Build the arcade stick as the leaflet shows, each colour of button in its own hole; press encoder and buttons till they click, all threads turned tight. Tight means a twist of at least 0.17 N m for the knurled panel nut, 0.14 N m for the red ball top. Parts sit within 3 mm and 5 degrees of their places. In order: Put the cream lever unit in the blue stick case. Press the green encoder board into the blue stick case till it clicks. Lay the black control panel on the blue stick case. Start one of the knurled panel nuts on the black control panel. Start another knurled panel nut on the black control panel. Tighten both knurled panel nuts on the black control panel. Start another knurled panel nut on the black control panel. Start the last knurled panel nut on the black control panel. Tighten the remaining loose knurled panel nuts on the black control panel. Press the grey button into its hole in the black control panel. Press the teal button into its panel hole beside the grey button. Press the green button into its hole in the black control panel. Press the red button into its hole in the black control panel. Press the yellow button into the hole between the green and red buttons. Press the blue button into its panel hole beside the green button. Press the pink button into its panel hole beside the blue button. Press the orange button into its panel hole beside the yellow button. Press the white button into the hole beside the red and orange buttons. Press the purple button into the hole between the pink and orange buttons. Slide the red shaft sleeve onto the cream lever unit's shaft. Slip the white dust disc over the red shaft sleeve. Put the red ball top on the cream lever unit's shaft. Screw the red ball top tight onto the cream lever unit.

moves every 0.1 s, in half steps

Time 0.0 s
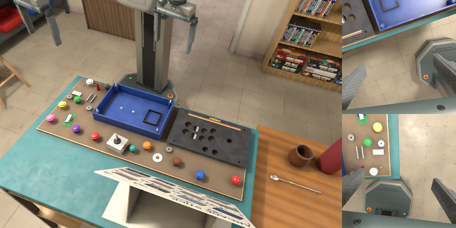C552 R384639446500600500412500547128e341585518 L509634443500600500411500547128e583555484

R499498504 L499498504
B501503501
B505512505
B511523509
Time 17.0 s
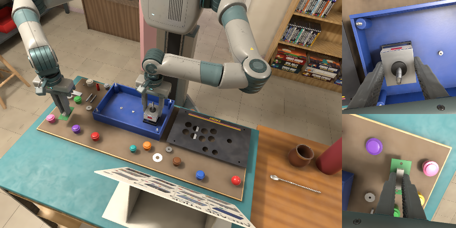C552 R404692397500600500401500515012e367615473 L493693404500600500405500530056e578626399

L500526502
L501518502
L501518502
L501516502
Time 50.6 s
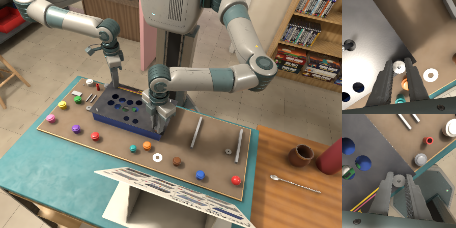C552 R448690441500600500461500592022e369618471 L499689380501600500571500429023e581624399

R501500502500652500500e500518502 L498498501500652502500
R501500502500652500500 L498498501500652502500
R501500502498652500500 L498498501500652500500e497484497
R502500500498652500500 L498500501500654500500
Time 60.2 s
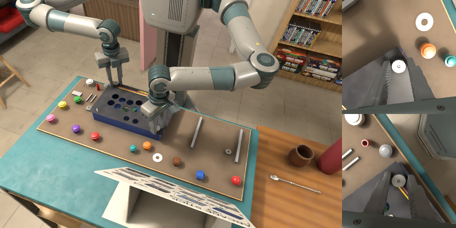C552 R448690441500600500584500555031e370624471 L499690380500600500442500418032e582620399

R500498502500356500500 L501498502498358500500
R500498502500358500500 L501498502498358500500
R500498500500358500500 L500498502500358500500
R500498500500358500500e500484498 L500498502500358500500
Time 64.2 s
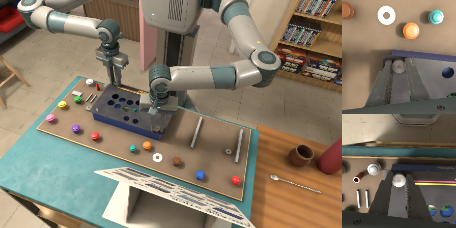C552 R448690441500600500590500457023e370627472 L499690380500600500400500507024e582618399

R501498502500512500490
hold
hold
hold
hold
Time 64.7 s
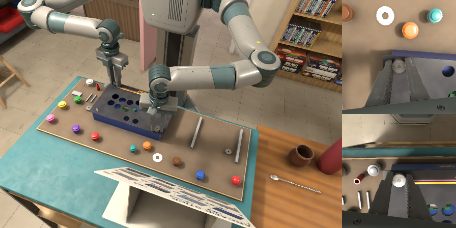C552 R448690441500600500589500455023e370627472 L499690380500600500400500508023e582618399

R501498502500502500510 L500496502500504500510
R501496502500502500509 L500494502500504500509
R500488502 L500488502
R500480500 L500480502
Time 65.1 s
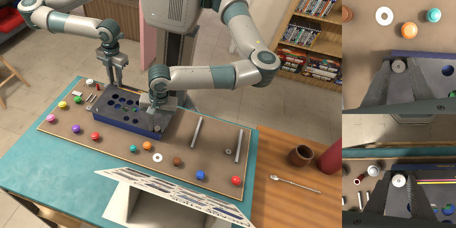C552 R448690441500600500589500454032e370626472 L499689380500600500400500510032e582618398

R500470500500498500500 L501466502
R497464497500492500506 L506456501498498501506
R488468489500472500500 L523458497498490501500
R476478478500446500500 L547468493500478500500
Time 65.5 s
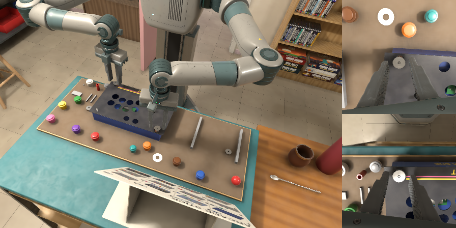C552 R448685440500600500591500458038e369623471 L499684380500600499400500509038e583615398

R465488465500416500500e485478513 L579484488500464500500
R457496455500394500500 L605496484500454500500
R453500448500382500500 L622506480500448500500
R449504445500376500500 L630514480500444500500e604504537
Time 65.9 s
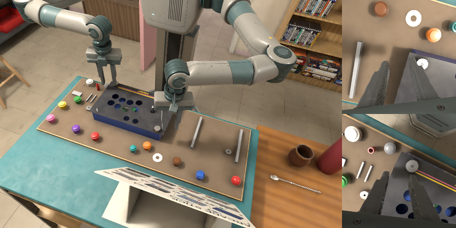C552 R442684435500600501600500500038e367620473 L511682378500600499400500491038e596615402

R447504444498372500500 L633518478500442500500e599502540
R445506446498372500500 L633522478500440498500
R445508446498370500500 L633522478500440498500
R447508444498370500500 L633524478500442500500
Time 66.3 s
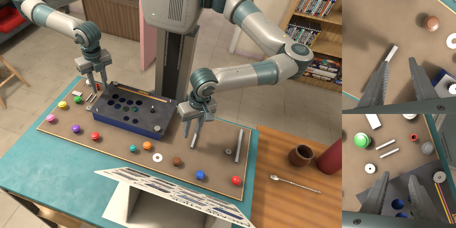C552 R434685426500600501577499564038e365619476 L532685374500600499408500460038e612615409

R447508444498372500500 L635524479500442500500
R449506447498374501500 L637524479500440500500
R453506454500390502500 L635522479500440500500
R463504465500412502500e503492495 L630522480500442500500
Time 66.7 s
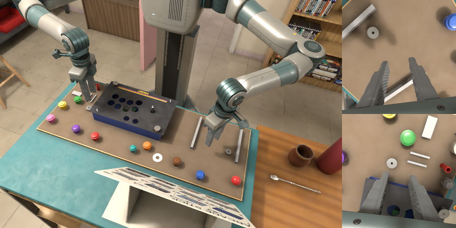C552 R426686417500600500518500598038e365618476 L553689370500600500426500432038e626616417

R476504478500442500500e503492495 L613518482500450498500
R486500489498468500500 L590514486500460498500
L558508491500474498500
L530502497498486500500
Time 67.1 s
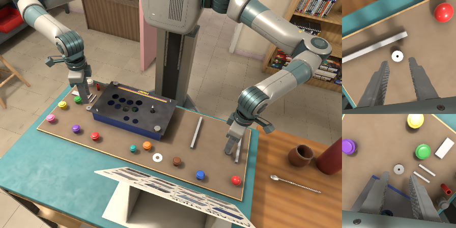C552 R422687413500600500486500599038e365617476 L572693366500600500448500414038e634617424

hold
hold
hold
hold
hold
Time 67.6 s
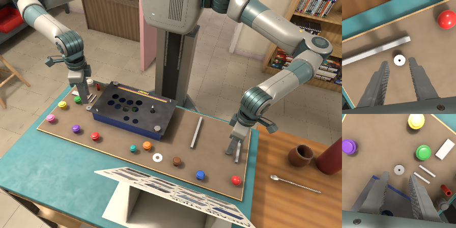C552 R422687413500600500485500599038e365617476 L573693366500600499450500413038e635617425

hold
L498496501
R499500504
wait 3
R500500502 L497500503
R498514501 L497516503
R498530501 L497532503
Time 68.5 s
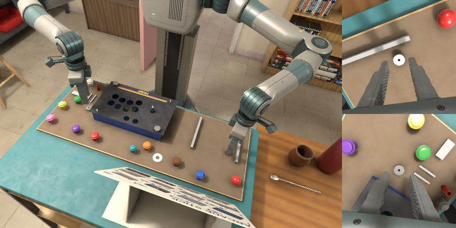C552 R422687413500600500485500599038e365617476 L573693366500600499450500413038e635617424

R497556503 L497546503
R500574502 L497548503
R499574504 L498540501
R500560502 L500528502
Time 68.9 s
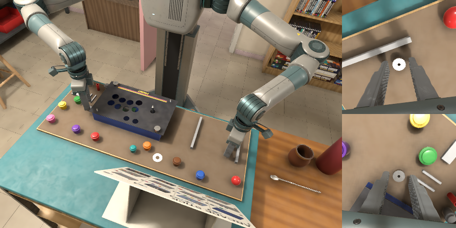C552 R422698413500600500485500599038e365623476 L573701366500600500450500413038e634620424

R500540502 L500516502
R500526502 L499506504500500500478
L499498504
R500506502500500500478
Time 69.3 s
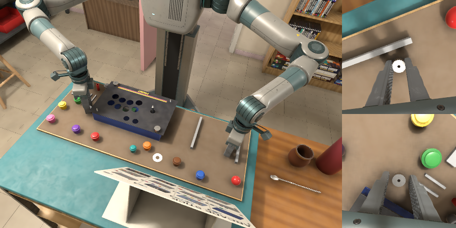C552 R422703413500600500485500599038e366626476 L573703366500600500450500413023e634621424

R500500502
R499498504 L498494501
L498488501500500500490
R499496504500500500492 L497478503500498500500e497488495
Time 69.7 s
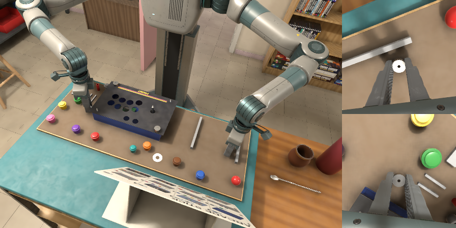C552 R422703413500600500485500599022e366626476 L572703366500600500450500413023e634621424

R500490502 L492460508500492500500
R500480502 L484446515500480500500
R500458502 L465436533500452500500
R500438502 L447434549500426500500
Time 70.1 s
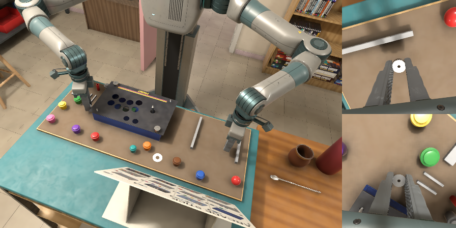C552 R422700413500600500485500599022e365625476 L569695369500600500464500407023e634618424

R500422502 L431442564500404500500
R500414502500498500500 L422450570500392500500
R502420500500488500500 L417460573500386500500e471492475
R505432497500474500500 L416466575502384500500e466494471
